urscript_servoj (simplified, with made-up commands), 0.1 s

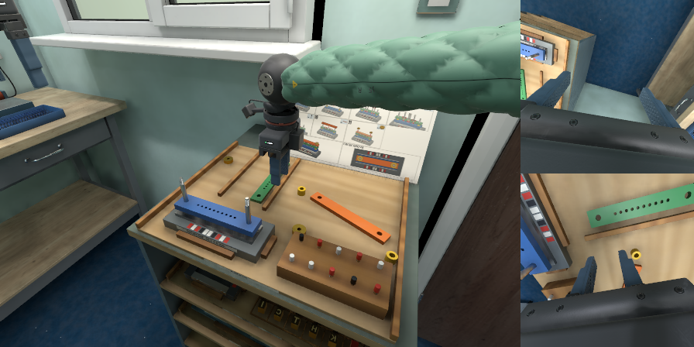R joints 114 27 -110 98 -70 79 -20, 777 -22 94, 0 0 -100, 100 -8 0, 36. L joints -8 128 26 114 130 -87 34, 589 405 324, 0 0 -100, 0 100 0, 110. Torso joints 473. Base. Camera 309 -171 431, 76 32 -56, 37 -93 -3
right: servoj([1.9842, 0.4740, -1.9195, 1.7121, -1.2263, 1.3720, -0.3471])
right: rq_move(172)
left: servoj([-0.1370, 2.2288, 0.4497, 1.9893, 2.2643, -1.5182, 0.6013])
left: rq_move(0)
set_torso([0.473])
set_base([0.000, 0.000, 0.0000])

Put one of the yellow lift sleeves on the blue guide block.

right: servoj([1.9584, 0.4899, -1.9349, 1.6412, -1.2437, 1.3752, -0.4292])
set_base([0.000, 0.000, -0.0003])
